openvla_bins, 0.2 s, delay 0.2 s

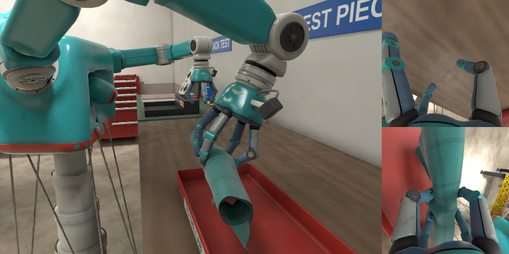R 38 51 435, -45 89 12, -75 -44 49, 43, tips 0 -29 123, 28 0 123, 0 28 123, -30 0 123. L 44 -103 1066, 2 97 23, 100 -4 8, 60, tips 0 37 123, 96 0 109, 0 -37 123, -96 0 108. Base. Camera 267, -3 -97 -23

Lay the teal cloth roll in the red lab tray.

129 134 119 128 128 128 57 128 128 128 128 128 128 128 128 128 128 128 128 128 128 128 128 128 128 122 128 128 128 128 128 128 128 128 128 128 128 128 128 128 128
